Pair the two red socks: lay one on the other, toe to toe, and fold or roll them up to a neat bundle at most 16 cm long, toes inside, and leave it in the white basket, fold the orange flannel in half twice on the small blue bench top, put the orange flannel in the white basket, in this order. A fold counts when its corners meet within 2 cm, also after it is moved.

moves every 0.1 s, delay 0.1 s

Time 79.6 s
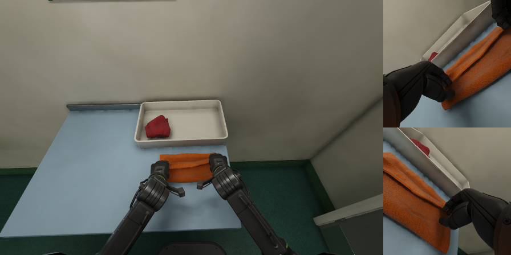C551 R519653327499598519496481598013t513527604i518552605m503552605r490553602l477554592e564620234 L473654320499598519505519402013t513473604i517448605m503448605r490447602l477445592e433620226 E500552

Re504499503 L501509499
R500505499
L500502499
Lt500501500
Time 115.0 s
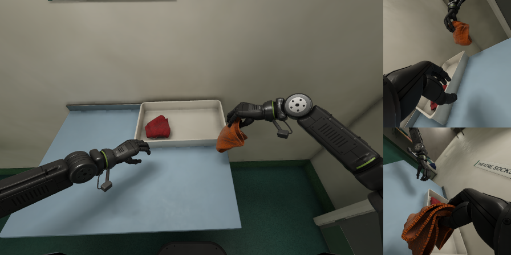C551 R534608346461591512412459526008t512526605i518546606m503546606r489540603l476540592e608584272 L454631327531591528432542440031t512483605i518440605m504439605r490439602l477437591e376574251 E500552

hold
hold
hold
hold
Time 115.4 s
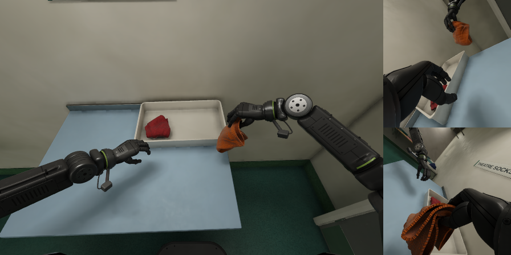C551 R534608346461591512412459526008t512526605i518546606m503546606r489540603l476540592e608584272 L454631327531591528432542440031t512483605i518440605m504439605r490439602l477437591e376574251 E500552

hold
hold
hold
hold
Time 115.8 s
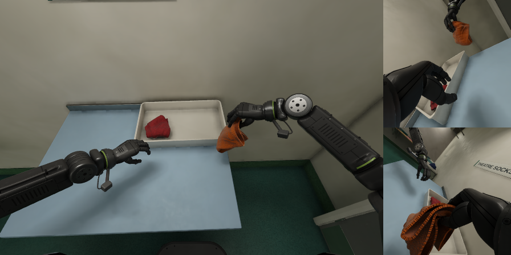C551 R534608346461591512412459526008t512526605i518546606m503546606r489540603l476540592e608584272 L454631327531591528432542440031t512483605i518440605m504439605r490439602l477437591e376574251 E500552

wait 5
R490499510500503500500
R479499522500506500500
R466498536500509500500
R458498545500512500500
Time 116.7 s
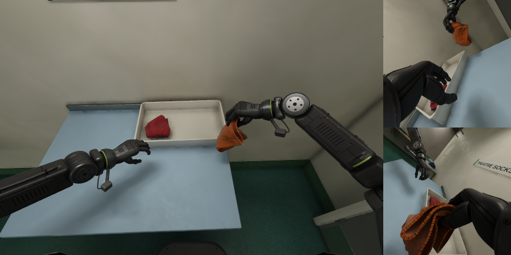C551 R532608348461591512413459528007t512526605i518546606m503546606r489540603l476540592e606584275 L454631327531591528432542440031t512483605i518440605m504439605r490439602l477437591e376574251 E500552

R453499550500514500500
R451500552501517500500
R453504549501520500500
R456507545501523500500
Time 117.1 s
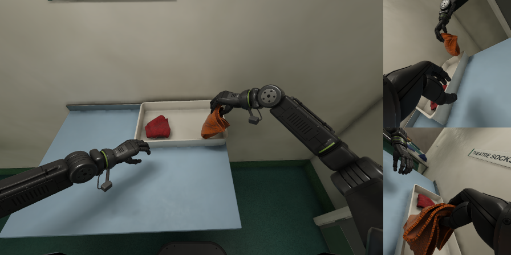C551 R518609364463591517418460540007t512526605i518546606m503546606r489540603l476540592e593586286 L454631327531591528432542440031t512483605i518440605m504439605r490439602l477437591e376574251 E500552

R461511540501525499500
R464513537501526500500t503518494
R466514534501526500500
R466515534502526500500
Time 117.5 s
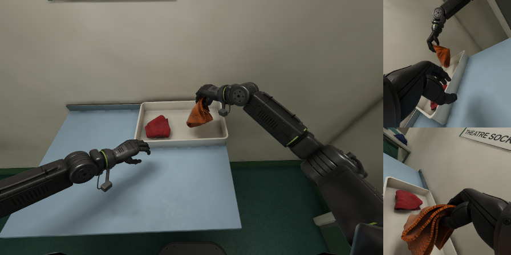C551 R505612378469592525430460560007t511526605i518546606m503546606r489540603l476540592e580587294 L454631327531591528432542440031t512483605i518440605m504439605r490439602l477437591e377574251 E500552

R467519534502526500500
R469527531501525500500
R480541521501520500500
R493554508m501494497
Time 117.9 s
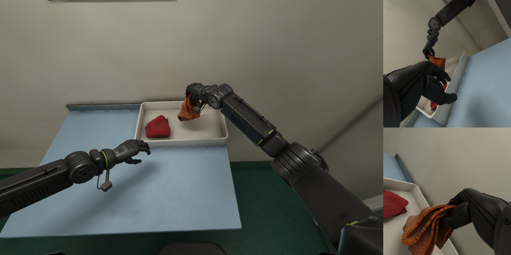C551 R495618390477592533449460576007t510526605i518546606m503546606r489540603l476540592e562591298 L454631327531591528432542440031t512483605i518440605m504439605r490439602l477437591e377574251 E500552

R513561493
R529559482501503500500
R539553475
R542546473
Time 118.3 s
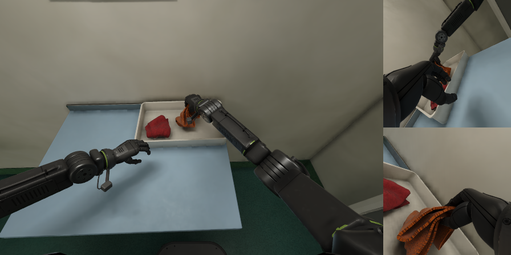C551 R496636390481591536458459581007t510526605i518546606m503547606r489540603l476540592e556597294 L454631327532591528432542440031t512483605i518440605m504439605r490439602l477437591e377574251 E500552

R540537474
R537528476
R531518480
R526510483
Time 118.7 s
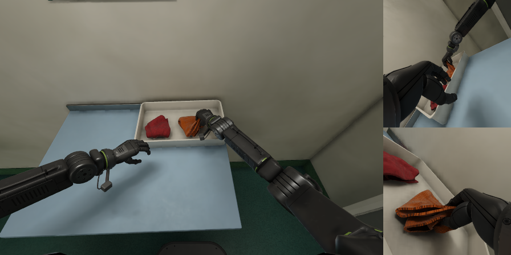C551 R508649383481591537458459581007t510526605i518546606m504547606r489540603l476540592e564603286 L454631327532591528432542440031t512483605i518440605m504439605r490439602l477437591e377574251 E500552

R517505489
hold
hold
hold
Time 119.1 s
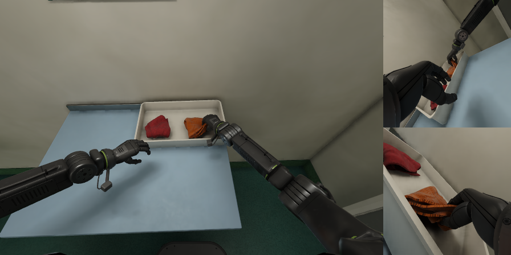C551 R515652379481591537458459581007t510526605i518546606m504547606r489540603l476540592e570605282 L454631327532591528432542440031t512483605i518440605m504439605r490439602l477437591e377574251 E500552

hold
R502499498498500499500t503515495i500493497m500497498r500501500l499503501
R502499497497500498500t503501499i500506500m500508500r500509501l497513503
R502499497495500498500t502486500i500520500m500520500r498526500l498526502
R502499497495500498500t502480500i499521500m500521500r500525499l502526500
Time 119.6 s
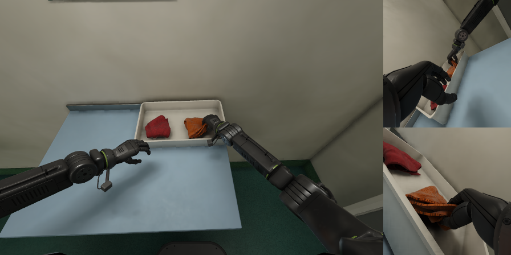C551 R515652378482592535458461582010t511526605i518548606m503549606r489544604l475544593e571604282 L454631327532591528432542440031t512483605i518440605m504439605r490439602l477437591e377574251 E500552

R502498498495500498500t501481499i499521498m500516499l503519498
R502498498495500497500t500490499i500510499m500508499r502509498l502508498
R502499497495500497500t500497499r501506499l501504499
R502499497495500497500l501503499
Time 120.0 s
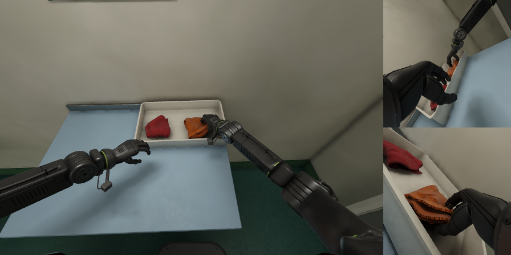C551 R515652378484594530457466584052t513506604i517572605m503571605r489569603l476571593e571603283 L454631327532591528432542440031t512483605i518440605m504439605r490439602l477437591e377574251 E500552

R501499497495500498500t500501500i500499500
R501498497495500498500l500502499
R501499497495500498500e502493507
R502499497496500498500
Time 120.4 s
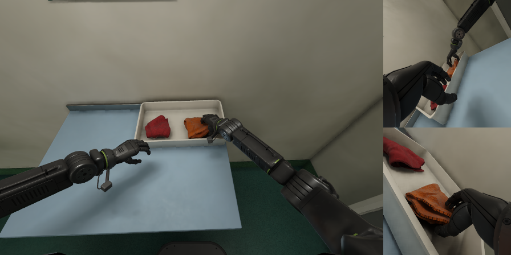C551 R516652377487596525456472586053t513507604i518572605m503572605r489573602l477572592e572602285 L454631327532591528432542440031t512483605i518440605m504439605r490439602l477437591e377574251 E500552

R502499497496500497500
R502498497495500497500
R502499497495500497500
R501498497495500498500
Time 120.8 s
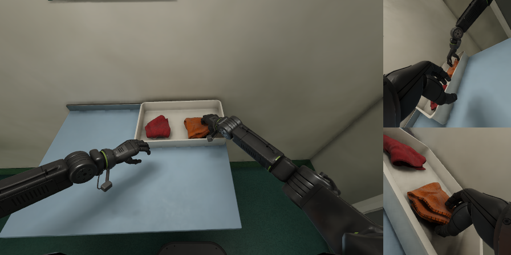C551 R516652376490598520456478587052t513507604i518572605m503572605r489573602l477572592e572600286 L454631327532591528432542440031t512483605i518440605m504439605r490439602l477437591e377574251 E500552

R501489498
R501477499
R504462499499499500500
R509451498499498499500
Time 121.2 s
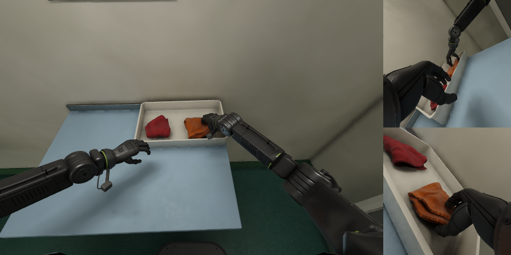C551 R517649376492598516455482588052t513507604i518572605m503572605r489573602l477572592e573599287 L454631327532591528432542440031t512483605i518440605m504439605r490439602l477437591e377574251 E500552

R523450494498494499500
R538456491497490498500
R551467487496486498500
R556477486495485498500
